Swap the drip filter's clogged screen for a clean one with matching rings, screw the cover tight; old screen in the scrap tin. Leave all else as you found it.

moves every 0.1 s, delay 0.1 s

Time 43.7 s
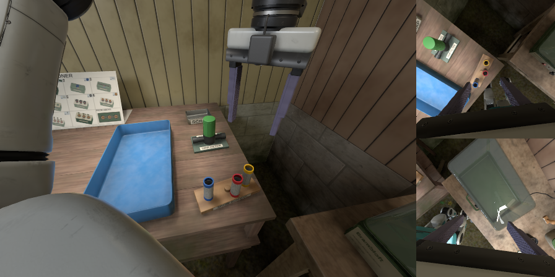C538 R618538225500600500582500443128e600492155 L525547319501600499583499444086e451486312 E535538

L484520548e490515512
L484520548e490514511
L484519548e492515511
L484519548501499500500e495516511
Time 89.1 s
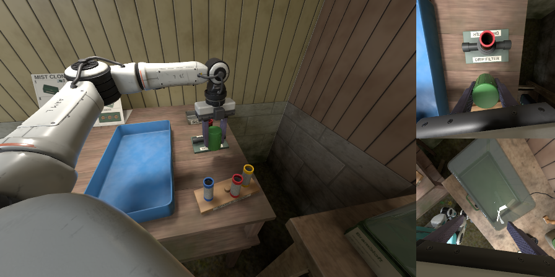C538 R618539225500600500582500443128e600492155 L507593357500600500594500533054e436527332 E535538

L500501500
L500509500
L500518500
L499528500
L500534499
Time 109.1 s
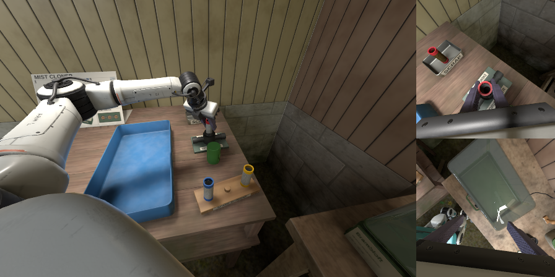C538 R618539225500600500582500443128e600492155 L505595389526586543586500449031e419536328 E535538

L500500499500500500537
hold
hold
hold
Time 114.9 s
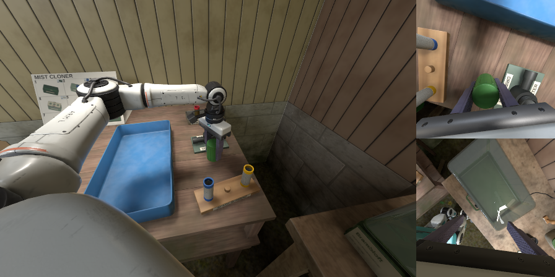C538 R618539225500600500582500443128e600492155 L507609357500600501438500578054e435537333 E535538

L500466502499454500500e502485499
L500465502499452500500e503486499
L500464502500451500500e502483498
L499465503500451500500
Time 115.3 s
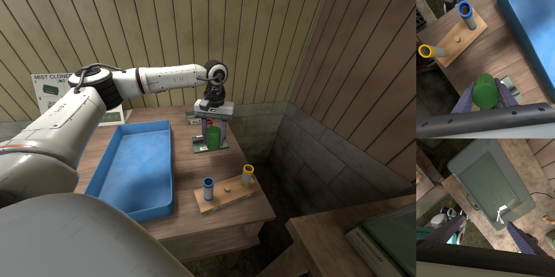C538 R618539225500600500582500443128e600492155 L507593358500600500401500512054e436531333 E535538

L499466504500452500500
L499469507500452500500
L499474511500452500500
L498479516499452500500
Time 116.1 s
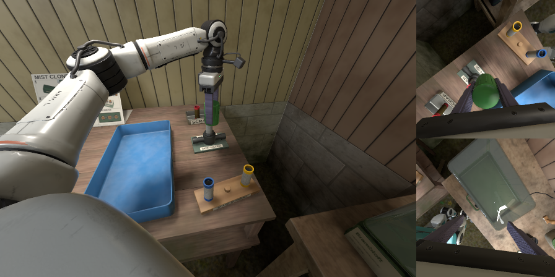C538 R618539225500600500582500443128e600492155 L505572371500600499480499402054e442521332 E535538

L496497531501457500500
L496497525501464500500
L497498518501475500500
L498499511500486500500
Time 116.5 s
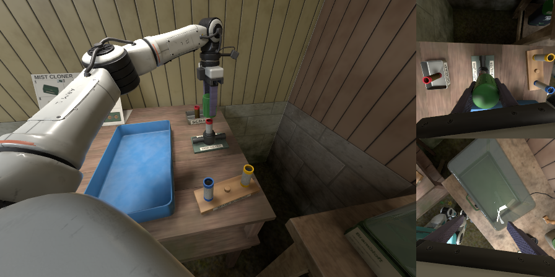C538 R618539225500600500582500443128e600492155 L503571383500600500539500408054e450520332 E535538

L499499505500494500500
hold
hold
L500510499
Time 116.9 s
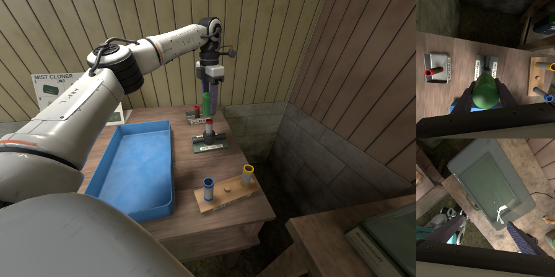C538 R618539225500600500582500443128e600492155 L502570385500600500547500412054e452520332 E535538

L501521499
L500533500e492511503
L500540500
L500538500
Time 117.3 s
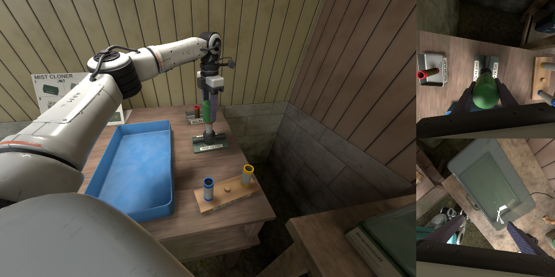C538 R618539225500600500582500443128e600492155 L503579385500600500547500412054e450523332 E535538

L500530500
L500520500
L500513500
L500509500
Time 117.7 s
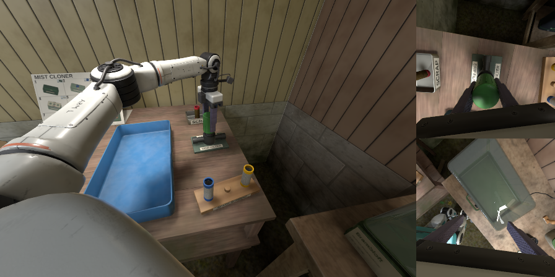C538 R618539225500600500582500443128e600492155 L503593385500600500547500412054e448529334 E535538

L500508500
L500505500
hold
hold
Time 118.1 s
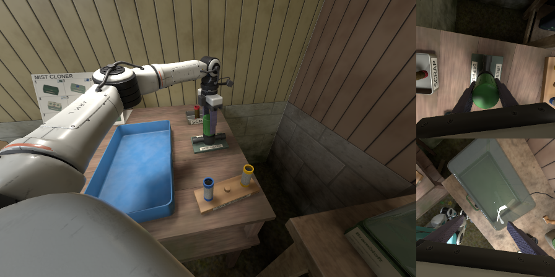C537 R618539225500600500582500443128e600492155 L503596385500600500547500412054e448530334 E535538

hold
L500502500500508500500
L500502500500518500500
L500502500500534499500
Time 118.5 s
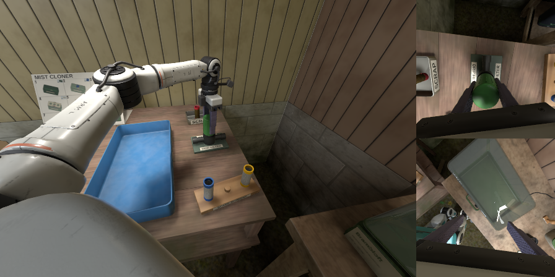C537 R618539225500600500582500443128e600492155 L503596385500600500539500408054e448530334 E535538

L500502500500548499500
L500502500500554499500
L500502500500555499500
L500502500500556499500
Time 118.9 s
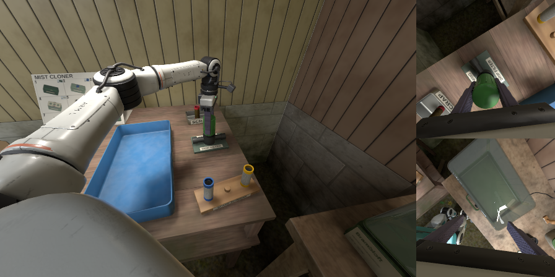C537 R618539225500600500582500443128e600492155 L503596385500600500480500402054e448531334 E535538

L500502501500556499500
L500501501500556499500
L500501501500555499500
L500501501500555500500e500499500
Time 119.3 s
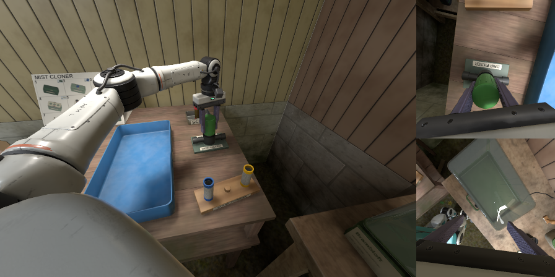C537 R618539225500600500582500443128e600492155 L503596385500600500414500450054e448532334 E535538

L500501501500556500500
L500501501499556500500
L500501501499555500500
L500501501499555500500
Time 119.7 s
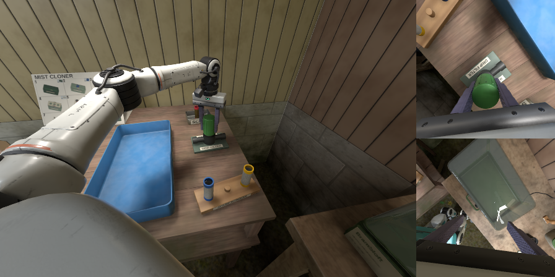C537 R618539225500600500582500443128e600492155 L503596385500600500408500540054e447532334 E535538

L500501500499555500500
L501501500500555500500
L501501500500556500500
L501501500500555500500
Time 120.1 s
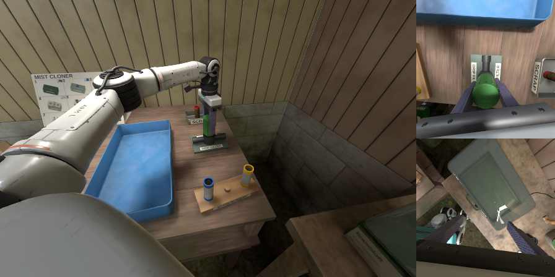C538 R618539225500600500582500443128e600492155 L502596385500600500469500595054e447533334 E535538

L501500500500555500500
L501500500500555501500e503498500
L501500500500555501500
L501500500500555501500
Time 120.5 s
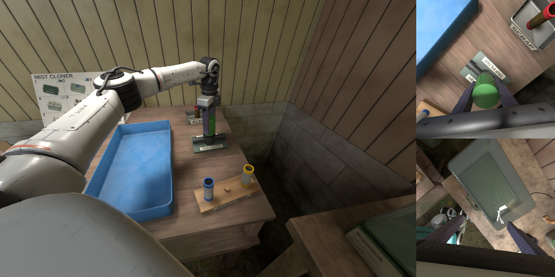C538 R618539225500600500582500443128e600492155 L503596385500600500550500587054e447533334 E535538

L500500500500555500500
L500500500500555500500
L500500500500555500500
L500500500501555500500
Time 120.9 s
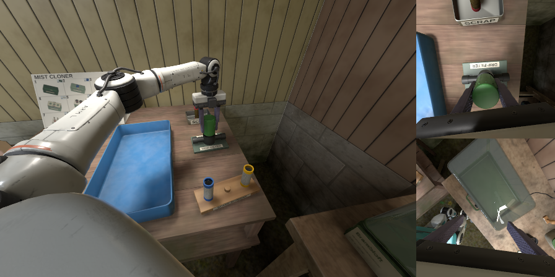C538 R618539225500600500582500443128e600492155 L502596385500600500598500521054e448533334 E535538

L500500500501551500500
L500500500501532500500
hold
L500499500501502500500
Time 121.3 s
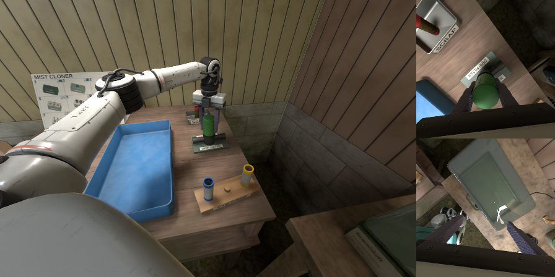C538 R618539225500600500582500443128e600492155 L502596385500600500593500463054e448534334 E535538

hold
hold
L500500500501500500511
hold
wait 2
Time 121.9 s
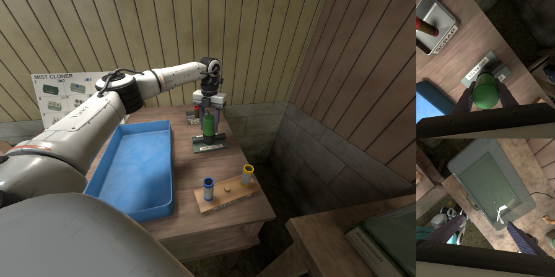C538 R618539225500600500582500443128e600492155 L503596385500600500592500462054e448534334 E535538

hold
hold
L500500501500496500500
L500500500500477500500
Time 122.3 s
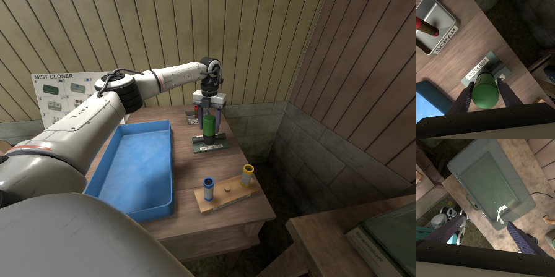C538 R618539225500600500582500443128e600492155 L503596385500600500593500463065e447534334 E535538

L500500500500456500500e501496500
L500500500500447500500
L501499500500445500500
L500500500500445500500
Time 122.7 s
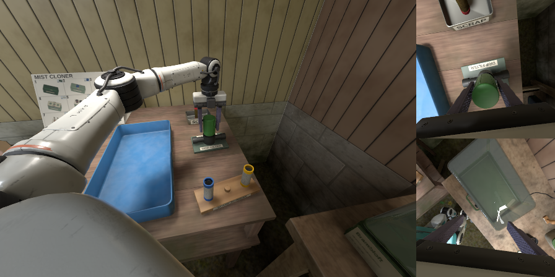C538 R618539225500600500582500443128e600492155 L503596385500600500596500527065e448533334 E535538

L500500500500445500500
L500500500500445500500
L500500500500445500500
L500500500500445500500
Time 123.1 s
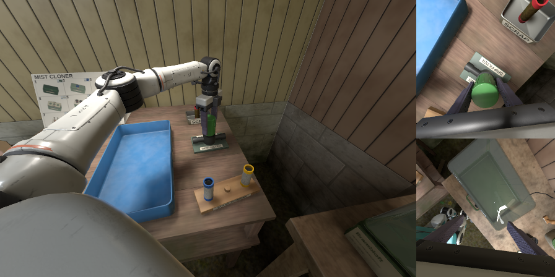C538 R618539225500600500582500443128e600492155 L503596385499600500544500590065e448533334 E535538

L500500500500445500500
L500500500500445500500
L500500500500445500500e498497499
L500500500501445500500
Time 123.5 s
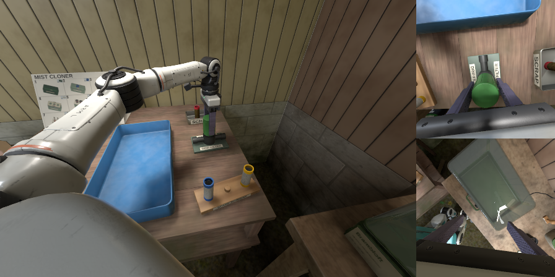C538 R618539225500600500582500443128e600492155 L503596385500600499463501593065e448533334 E535538

L500499500501446500500
L500500500500446500500
L500500500500445500500
L500500500500445500500
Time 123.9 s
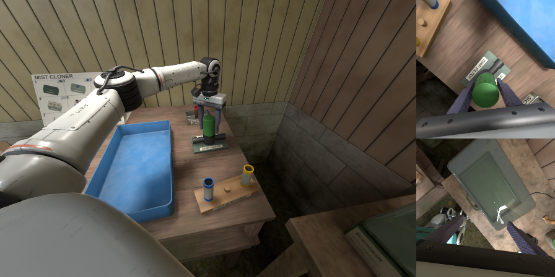C538 R618539225500600500582500443128e600492155 L503596385500600500406500535065e448532334 E535538

L500499500500445500500
L500500500500445500500e500495499
L500500500500445500500
L500499500500445500500
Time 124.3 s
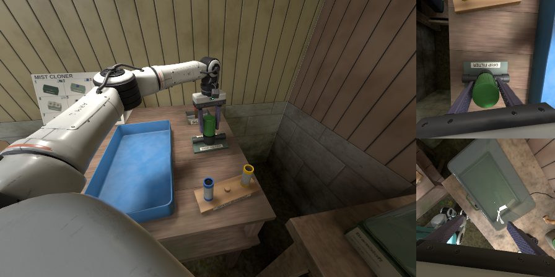C538 R618539225500600500582500443128e600492155 L503596385500600500412500453065e448531334 E535538

L500500500500449500500
L500500500500469500500
L500500500500489500500
hold
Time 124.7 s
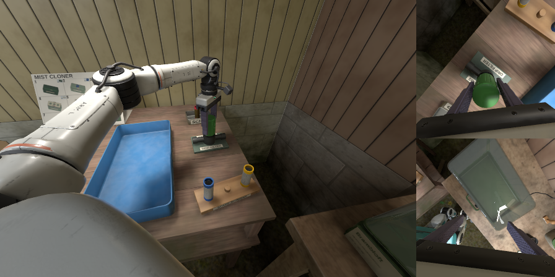C538 R618539225500600500582500443128e600492155 L503596385500600500452500413065e448531334 E535538

hold
L500500500500501500460
L500500500500501500460
L500500500500500500460
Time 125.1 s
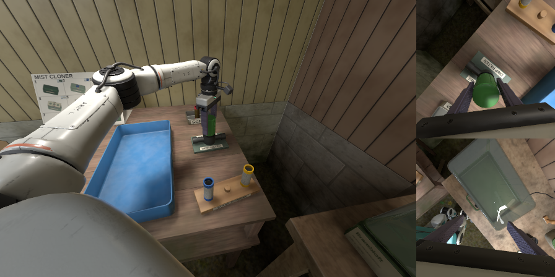C538 R618539225500600500582500443128e600492155 L503596385500600500453500412065e448531334 E535538

hold
L500500500500500500460
L500500500500500500490
L500500500500504500490
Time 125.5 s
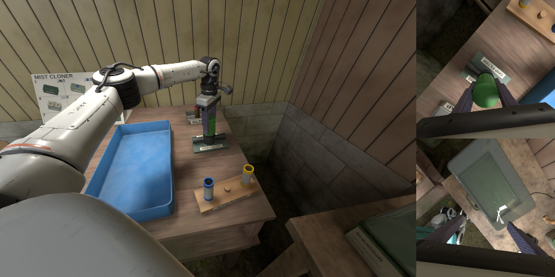C537 R618539225500600500582500443128e600492155 L503596385500600500453500412054e448531334 E535538

L500500500500523500490
L500500500500544500500
L500500500500553500500
L500500500500555500500
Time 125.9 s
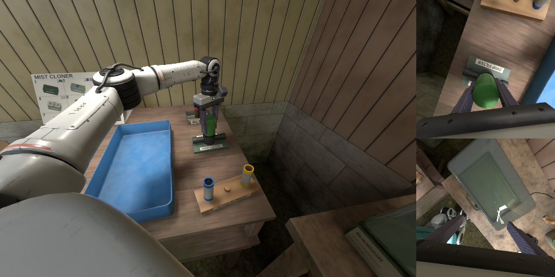C538 R618539225500600500582500443128e600492155 L503596385500600500419500441054e448531334 E535538

L500500500500555500500
L500500500500555500500
L500500500500555500500
L500500500500555500500
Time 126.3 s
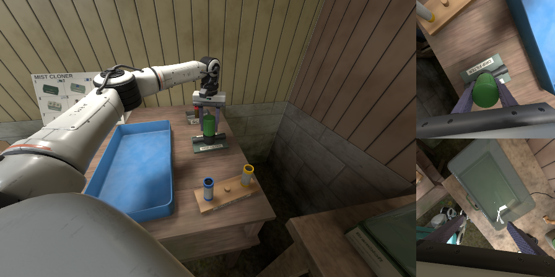C538 R618539225500600500582500443128e600492155 L503596385500600500402500521054e448532334 E535538

L500500500500555500500
L500500500500555500500
L500500500500555500500
L500500500500555500500e500499500
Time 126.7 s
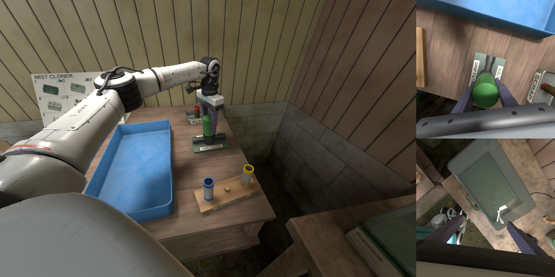C538 R618539225500600500582500443128e600492155 L502596385500600500450500587054e448533334 E535538

L500500500500555500500
L500500500500555500500
L500500500500555500500
L500500500500555500500
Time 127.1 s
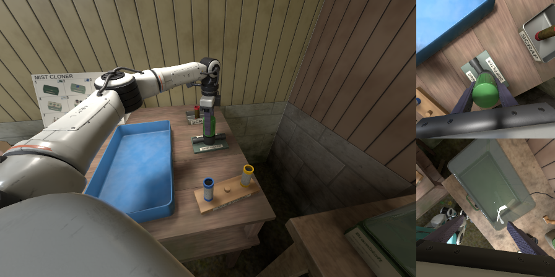C538 R618539225500600500582500443128e600492155 L502597385500600500531500595054e447533334 E535538

L500500500500555500500
L500500500500555500500
L500500500500555500500
L500500500500555500500
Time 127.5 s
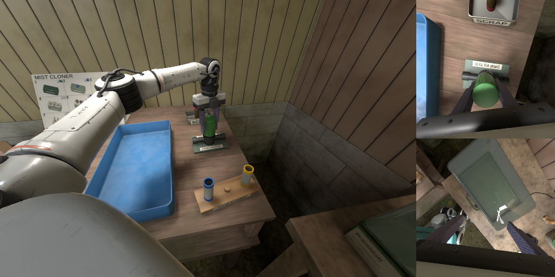C538 R618539225500600500582500443128e600492155 L502597385500600500591500541054e447534334 E535538

L500500500500555500500
L500500500500551500500e501496500
L500500500500531500500
L500500500500511500500
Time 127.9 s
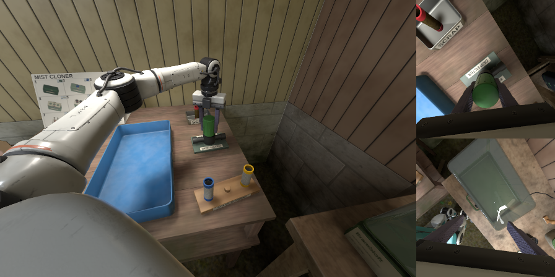C537 R618539225500600500582500443128e600492155 L502596385500600500594500466054e447533334 E535538

hold
hold
L500500500500500500511
hold
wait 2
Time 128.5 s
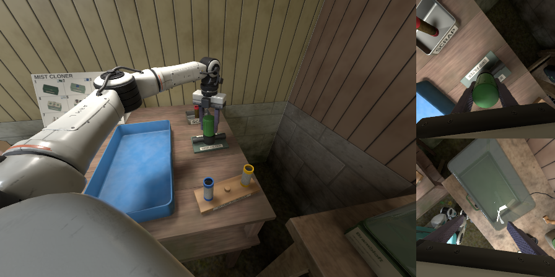C538 R618539225500600500582500443128e600492155 L502596385500600500593500462054e447533334 E535538

hold
hold
L500500500500496500500
L500500500500477500500
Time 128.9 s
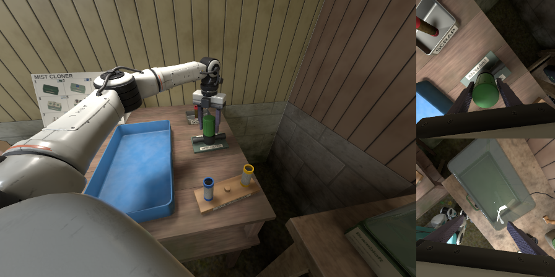C538 R618539225500600500582500443128e600492155 L502596385500600500593500463065e447533334 E535538

L500500500500456500500
L500500500500447500500
L500500500500445500500
L500500500500445500500
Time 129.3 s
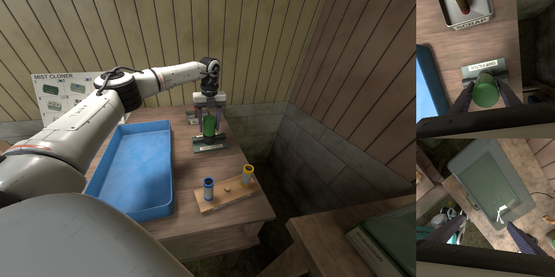C538 R618539225500600500582500443128e600492155 L502596385500600500599500516065e447533334 E535538

L500500500500445500500
L500500500500445500500
L500500500500445500500
L500500500500445500500
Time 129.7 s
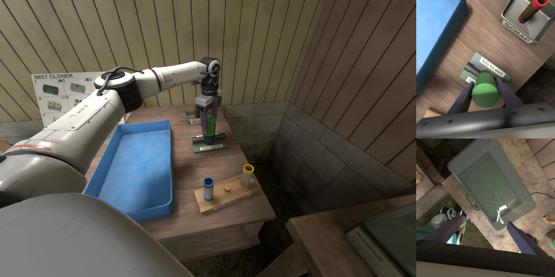C538 R618539225500600500582500443128e600492155 L502596385500600500544500590065e448533334 E535538

L500500500500445500500
L500500500500445499500
L500500500500446499500
L500500500500446500500e500497500
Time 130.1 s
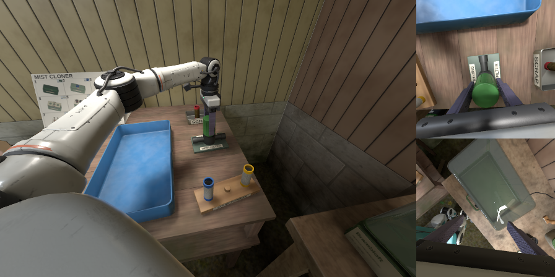C538 R618539225500600500582500443128e600492155 L502596385500600500463500593065e448533334 E535538

L501500500500445500500
L501500500500445500500
L500500500500445500500
L500500500500445500500
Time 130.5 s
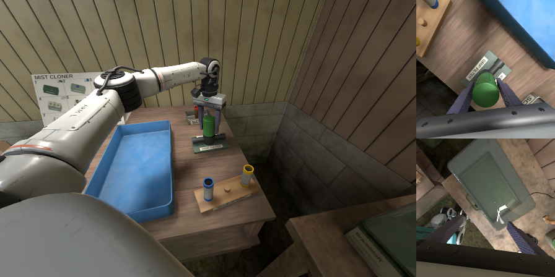C537 R618539225500600500582500443128e600492155 L503597385500600500406500535065e447533334 E535538

L500500500500445500500
L500500500500445500500e501496500
L500500500500445500500
L500500500500446500500
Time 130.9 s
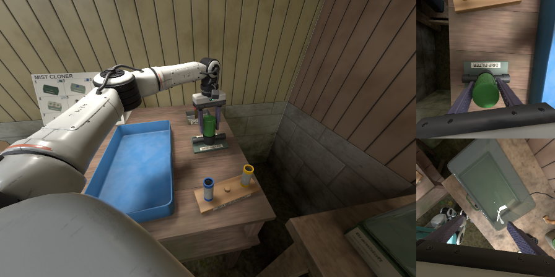C538 R618539225500600500582500443128e600492155 L503597385500600500412500453065e447532334 E535538

L500500500500449500500
L500500500500468500500
hold
hold
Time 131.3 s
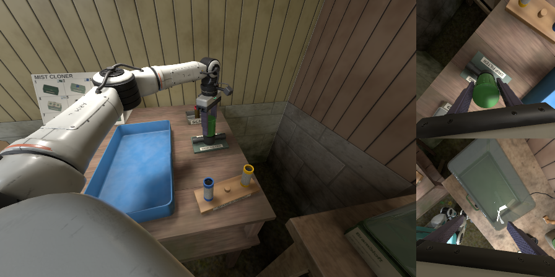C538 R618539225500600500582500443128e600492155 L503597385500600500453500412065e447531334 E535538

L499500500500500500500
hold
L500500500
L500500500500500500460
L500500500500500500460
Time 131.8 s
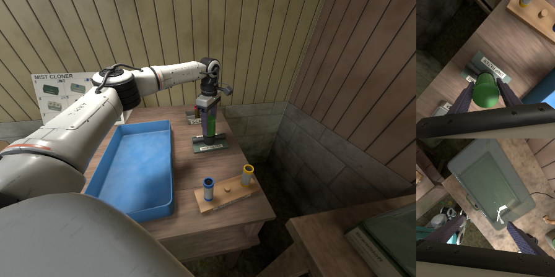C538 R618539225500600500582500443128e600492155 L503597385500600500453500412065e447531334 E535538

L500500500500500500460
L500500500500500500460
L500500500500504500490
L500500500500523500490
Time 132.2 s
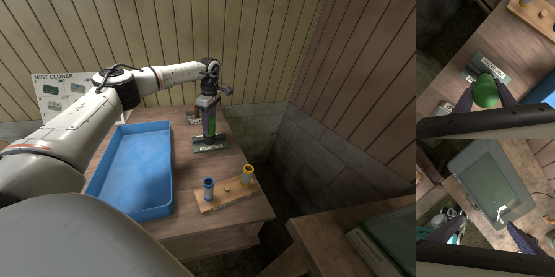C538 R618539225500600500582500443128e600492155 L503597385500600500452500412054e447531334 E535538

L500500500500544500490
L500500500500553500500
L500500500500555500500
L500500500500555500500
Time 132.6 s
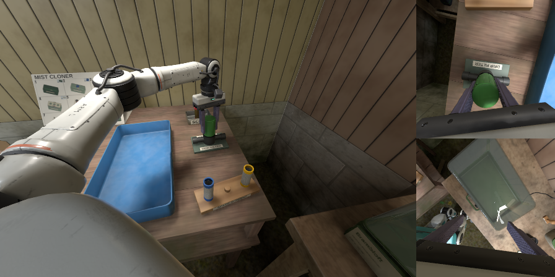C538 R618539225500600500582500443128e600492155 L503597385500600500409500459054e447532334 E535538

L500500500500555500500
L500500500500555500500
L500500500500555500500e501498500
L500500500500555500500
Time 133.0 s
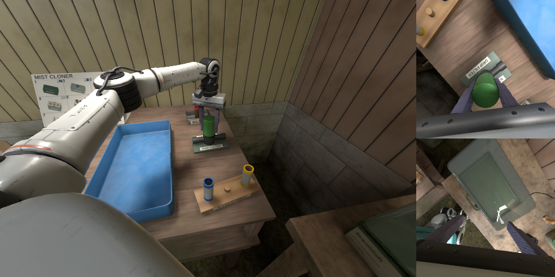C538 R618539225500600500582500443128e600492155 L503597385500600500409500540054e447533334 E535538

L500500500500555500500
L500500500500555500500
L500500500500555500500
L500500500500555500500
